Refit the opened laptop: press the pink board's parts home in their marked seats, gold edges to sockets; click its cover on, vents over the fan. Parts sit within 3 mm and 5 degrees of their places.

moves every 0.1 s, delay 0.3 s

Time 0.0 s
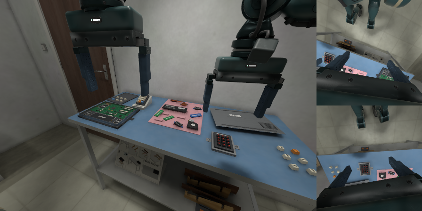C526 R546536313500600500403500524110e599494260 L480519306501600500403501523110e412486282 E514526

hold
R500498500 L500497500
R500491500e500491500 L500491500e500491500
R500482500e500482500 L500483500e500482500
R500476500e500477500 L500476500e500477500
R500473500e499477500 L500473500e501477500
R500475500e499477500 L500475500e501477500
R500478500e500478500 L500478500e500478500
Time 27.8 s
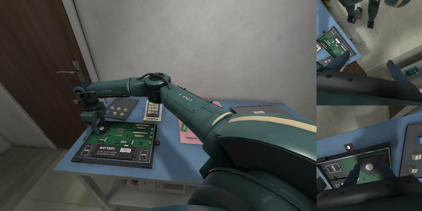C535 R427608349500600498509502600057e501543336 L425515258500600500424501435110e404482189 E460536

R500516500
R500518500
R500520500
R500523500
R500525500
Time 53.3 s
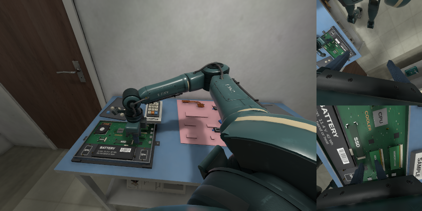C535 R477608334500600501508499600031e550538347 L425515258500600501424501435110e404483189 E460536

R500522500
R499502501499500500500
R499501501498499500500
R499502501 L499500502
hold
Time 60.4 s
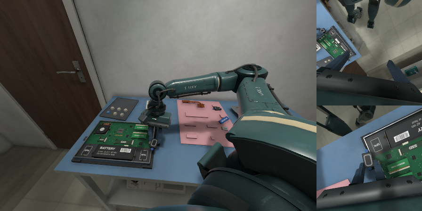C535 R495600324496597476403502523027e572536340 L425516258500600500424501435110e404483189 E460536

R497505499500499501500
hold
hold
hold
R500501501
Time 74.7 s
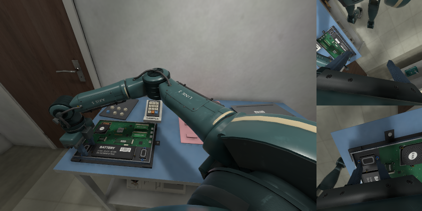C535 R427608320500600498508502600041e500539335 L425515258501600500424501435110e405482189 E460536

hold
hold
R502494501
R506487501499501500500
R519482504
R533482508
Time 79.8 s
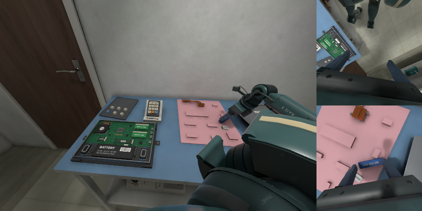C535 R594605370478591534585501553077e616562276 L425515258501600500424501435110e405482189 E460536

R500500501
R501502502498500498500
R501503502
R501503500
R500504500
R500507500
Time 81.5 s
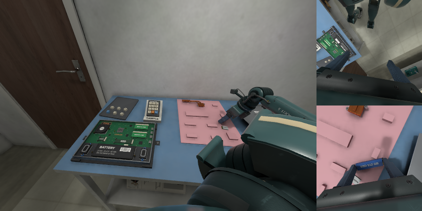C535 R595609370479592532585500553075e616561277 L425515258501600500424501435110e405482189 E460536

R494484498499501499500
R482480494496507498500e501494505
R467481489492514496500e500491514
R454485486489519495500e499486524
R447490483488521496500e497485531
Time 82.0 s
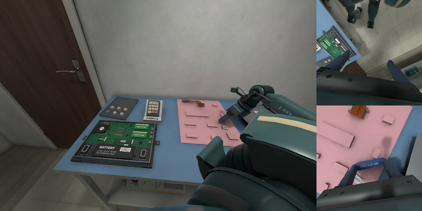C535 R594606370480593532585500553074e617560277 L425515258501600500424501435110e405482189 E460536

R444493482488521497500e494485537
R442495481489519498500e490487541
R441496481490516499500e486486544
R441497482491514500500e482485545
R440498482492513501500e476486546
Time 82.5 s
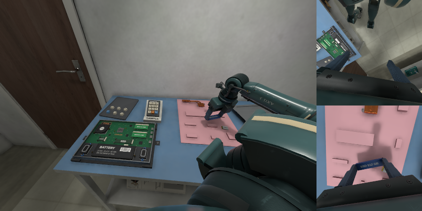C535 R569598362496598518597500523074e615554290 L425515258500600500424501435110e405482189 E460536

R439498483493511501500
R440498483495508501500
R440499483496506501500
R440500483498504501500
R440500484
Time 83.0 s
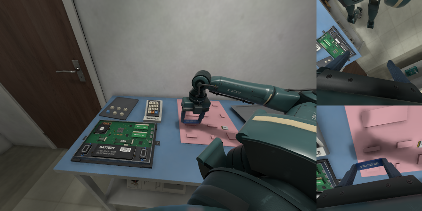C535 R537597352500600504600500498074e604546315 L425515258500600500424501435110e405482189 E460536

R440500484
R440501485e445483530
R440502485
R440502485
R440503484
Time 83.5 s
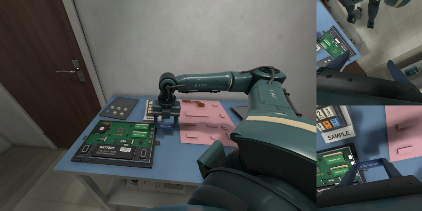C535 R505597343500600500600500492074e581537336 L425515258500600500424501435110e405482189 E460536

R440505485
R448507487
R458509489
R473511493
R485513497
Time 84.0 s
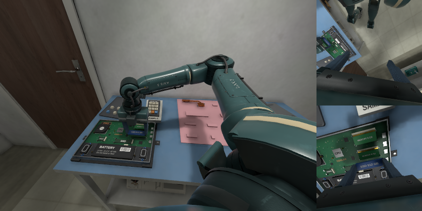C535 R473599334500600500600500492074e547532346 L425514258500600500424501435110e405482189 E460536

R495509500
hold
R500500500
hold
hold
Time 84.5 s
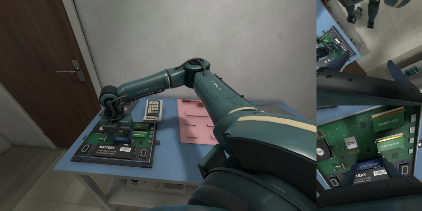C535 R460604330499600500600501492074e533534346 L425514258500600500424501435110e405482189 E460536

R500501501499501499500
R500503502
R500505502
R500506501e499499500
R500506500
R500506500
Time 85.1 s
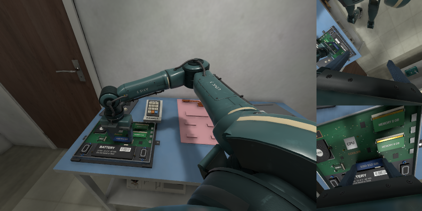C535 R460605331500600499600500491074e533534346 L425514258501600500424501435110e405482189 E460536

R500506500
R500508500
R500510500
R500513500
R500515500
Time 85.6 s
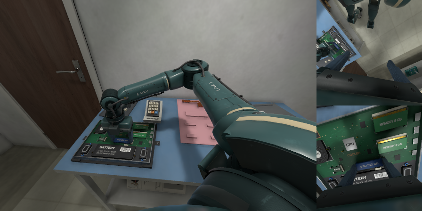C535 R459607331500600500600500491074e532535346 L425515258500600500424501435110e404483189 E460536

R499501501500500500500
R499500501499500500500
hold
R499500500500500501500
hold
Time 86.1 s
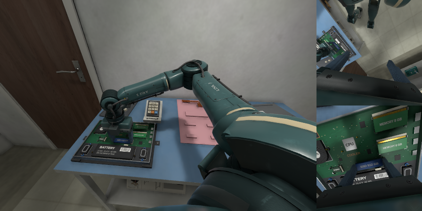C535 R460608331500600500600500491074e532535346 L425515258500600500424501435110e404483189 E460535

hold
R499500500500500500510
R499500500499500500507
R500500500
R502495501500500500500
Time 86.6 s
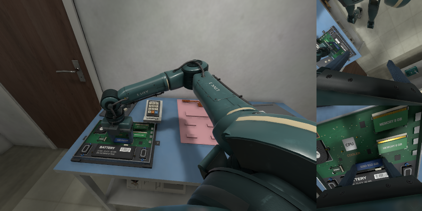C535 R460608331500600500600500491074e532535346 L425515258501600500424501435110e405482189 E460536

R503487501
R512482505501504500500
R525480512502511500500
R541482518502518500500
R553487522503523499500
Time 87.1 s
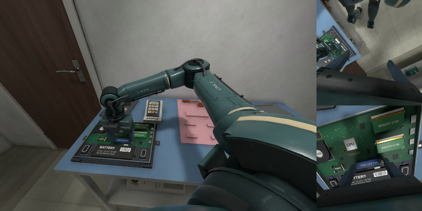C535 R461604331500600499600500491081e533534346 L425515258501600500424501435110e405482189 E460536

R560492524503526498500
R562494523503526498500e559499487
R563495521503525498500
R564496518503525497500
R565498516503525497500
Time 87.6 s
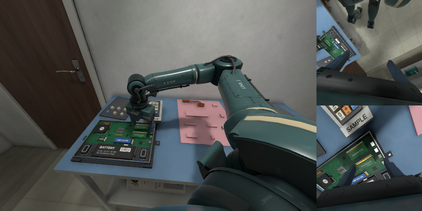C535 R486597342502600504589500454081e557532345 L425515258501600500424501435110e405483189 E460536

R565500515503524496500
R566500513502524496500
R565500511502524496500
R566501509502525496500
R567502507501525496500
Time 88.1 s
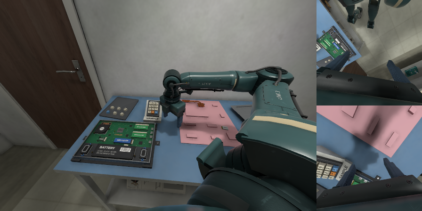C535 R521595352509599507559500419081e587537332 L425515258501600500424501435110e405483189 E460536

R567503505501525496500e528518461
R567503504501525496500e523518462
R567505502500525495500
R566508499499525495500e517501466
R560510498500523495500e513494472
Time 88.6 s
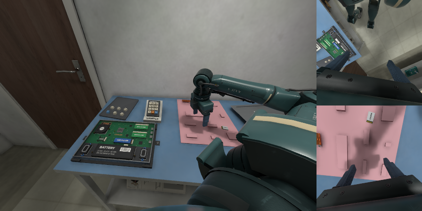C535 R556596356518598503517500401081e606547312 L425515258501600500424501435110e405482189 E460536

R549512498500520496500
R533515498500513498500
R517517499500506499500
R506513500
hold
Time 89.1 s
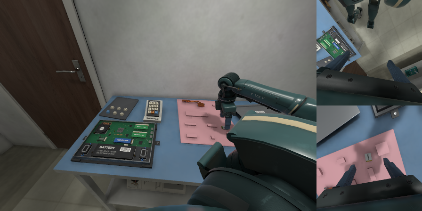C535 R587601355524597494476500403081e614549295 L425515258501600500424501435110e405483189 E460536

R500501500
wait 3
R500500500500500500460
R500500500500500500460
R500500500500500500460
R500500500500500500463
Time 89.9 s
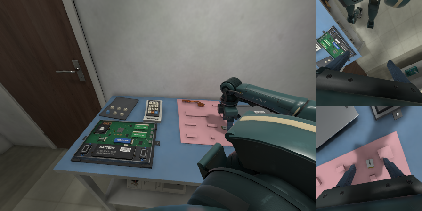C535 R589605355524597493474500404081e615549293 L425515258501600500424501435110e405482189 E460536

hold
hold
hold
hold
R500501500
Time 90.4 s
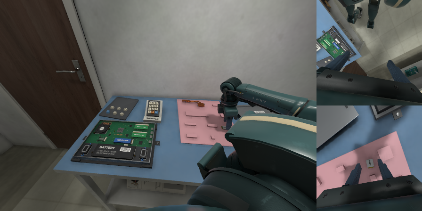C535 R589605355524597493474500404044e615549293 L425515258501600500424501435110e405482189 E460536

R500504500500500499500
R500507500
R499509500
R499509500
R500507500
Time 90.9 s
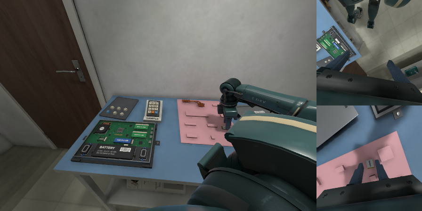C535 R589606355525597493474500404034e615548294 L425515258501600500424501435110e405482189 E460536

R500504500
R500502500
hold
hold
hold
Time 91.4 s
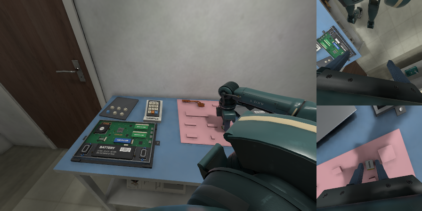C535 R589610355525597493473500404034e615548294 L425515258501600500424501435110e405482189 E460536

hold
hold
hold
R501500500500501500476
hold
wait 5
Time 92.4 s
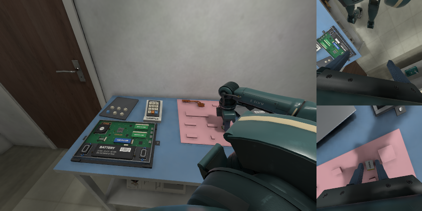C535 R590610355525597493473500404034e615548294 L425515258501600500424501435110e405482189 E460536

hold
R499498500
R497491500500499500500
R491483500500496500500
R477481502500487499500e496501510
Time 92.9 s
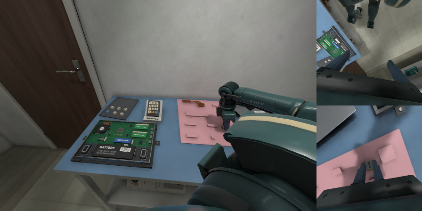C535 R590610355525597493473500404020e615548294 L425515258501600500424501435110e405482189 E460536

R462483504500477499500
R452487505500469500500
R447490504500465500500
R443493503500464500500
R442495503500465501500
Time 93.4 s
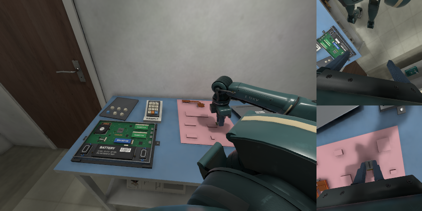C535 R577602356527596500497500400020e613548298 L425515258500600500424501435110e405483189 E460536

R441496502500465501500
R440496501500464500500
R439497499500464500500
R438498498500465501500
R438498497500465501500
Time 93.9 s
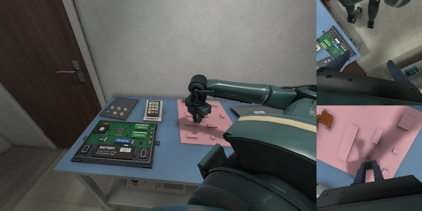C535 R547599357521596516559500419020e605544314 L425515258500600500424501435110e404483189 E460536

R438498496500465500500e462492530
R438499494500464500500e461490528
R439499493500464501500e459491524
R440499492499465501500e458494521
R440500490500465500500e456495519
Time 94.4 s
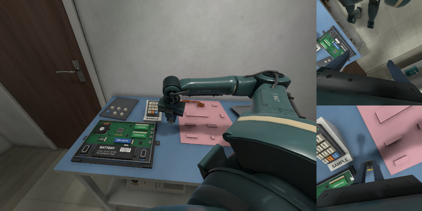C535 R513598355507596525596500473020e587540332 L425515258500600500424501435110e404482189 E460536

R440501488500464500500e456496516
R441501488500464501500e457496512
R443501487500465501500
R444501486500465501500
R446501484500464500500
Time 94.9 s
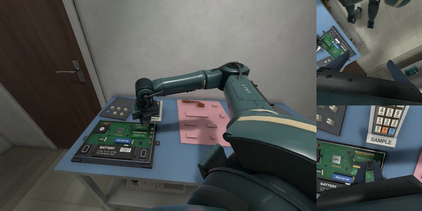C535 R481598349491597523592500538020e564537343 L425515258500600500424501435110e405482189 E460536

R448502484500464500500
R449504484500464500500
R452505483500465500500
R460506485500470500500
R469507488500477501500e471503495
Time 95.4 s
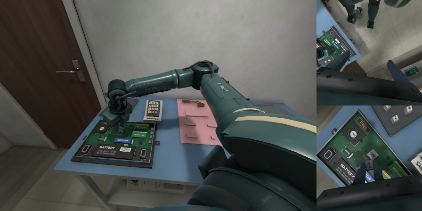C535 R452599341478597512550500587020e541536347 L425515258500600500424501435110e405482189 E460536

R479511492500486501500e480503496
R488512495500493500500e489506498
R495508498 Le499499500
hold
hold
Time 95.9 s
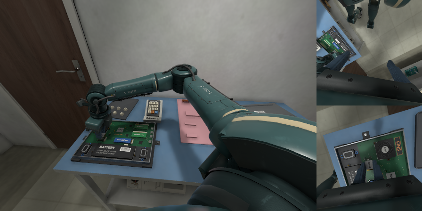C535 R434603334475597502509501600020e523539344 L425515258501600500424501435110e405483189 E460536

hold
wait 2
R500501500
R499503500499500499500
R499505499
R499506499
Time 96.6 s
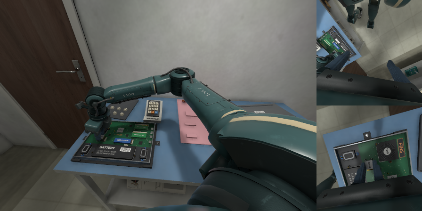C535 R434605334475597501508501600020e522541344 L425515258501600500424501435110e405483189 E460536

R500506500
R500506500
R500506500
R501508500
R501510500
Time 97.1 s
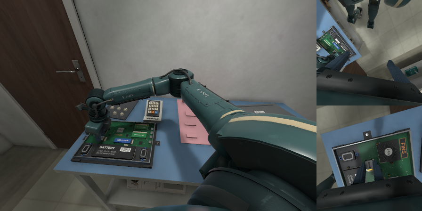C535 R433607334476597500508502600020e521542344 L425515258501600500424501435110e404483189 E460536

R501513500
R501515500
R501517500
R501519500
R501522500
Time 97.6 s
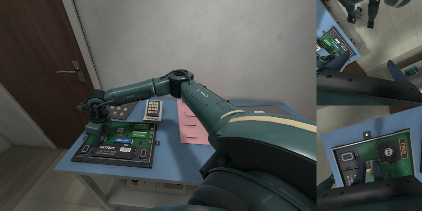C535 R433608334475597501508501600020e521543344 L425515258500600501424501435110e404483189 E460536

R499502501500500500500
R500501501499500499500
hold
hold
hold
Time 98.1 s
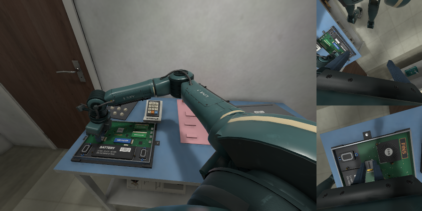C535 R433608334475597501508501600021e521543344 L425515258501600500424501435110e405483189 E460535

hold
R500500500
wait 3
R500500500500500500510
R500500500500500500508
hold
R501496500
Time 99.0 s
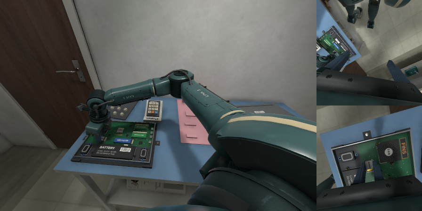C535 R433608334475597501508501600021e521543344 L425515258501600500424501435110e404483189 E460536

R504489499499500499500
R514483498500496498500
R529480496500490498500
R545482497500484497500
R558487499500479496500
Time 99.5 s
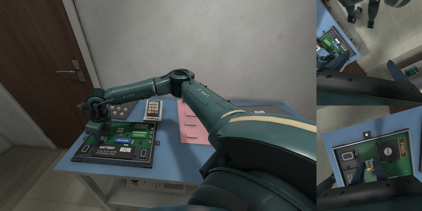C535 R434606334475597500508502600029e522542344 L425515258501600500424501435110e405483189 E460536

R565491503501477496500
R567494506501477496500
R566497511501478496500
R565498515501478496500
R564498519501479496500
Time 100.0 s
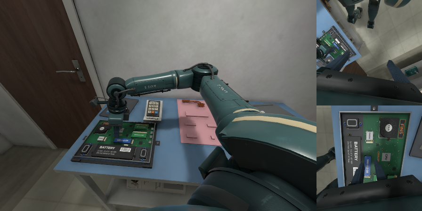C535 R458597333481598495478501598029e544538347 L425515258501600500424501435110e404483189 E460536

R563499523502480496500
R562500527502481497500
R560501530502481497500
R559501533502482497500
R557501535502483497500
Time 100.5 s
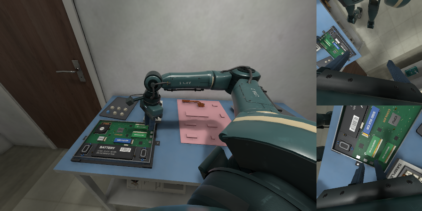C535 R493596342489599492443501582029e574540340 L425515258501600500424501435110e404483189 E460536

R555501537502483497500
R554502539502483498500
R553503541503483498500
R552503542503483498500
R550503543503483498500
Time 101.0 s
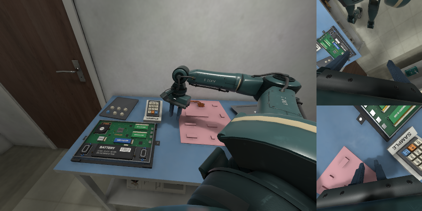C535 R523596360496600493419501559029e592542328 L425515258501600500424501435110e404483189 E460536

R549504545503484499500
R548506546503484499500
R546507547503484499500
R540508544503485499500
R533511537502487499500e483498515 Le500500501
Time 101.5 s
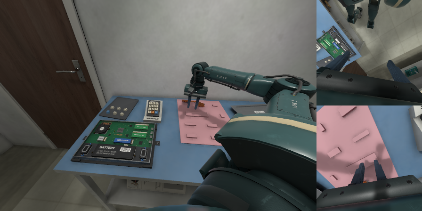C535 R551598383499600497405500533029e597542324 L425515258501600500424501435110e404483189 E460536

R522513526502492499500
R511513516
R504512507501499500500
R501506503
hold
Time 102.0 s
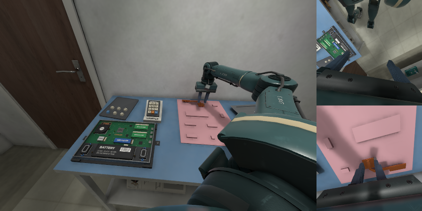C535 R571602403500600500400500510029e590542330 L425515258501600500424501435110e404483189 E460536

hold
hold
hold
R499500501
hold
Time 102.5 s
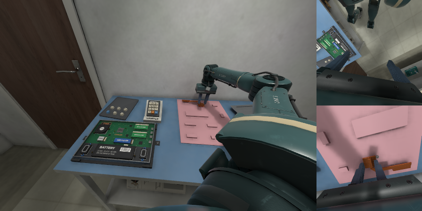C535 R572606405500600501400500509029e589543331 L425515258501600500424501435110e404483189 E460536

hold
hold
R499504500500499499492
R499507499
R499507499
R500505499
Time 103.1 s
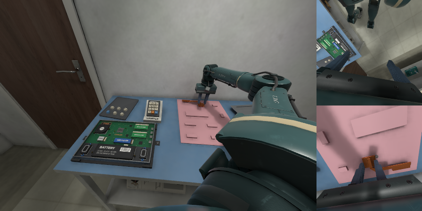C535 R572606405500600501400500509029e588543331 L425515258501600500424501435110e404483189 E460536

hold
hold
hold
R500501500499500500480
hold
hold
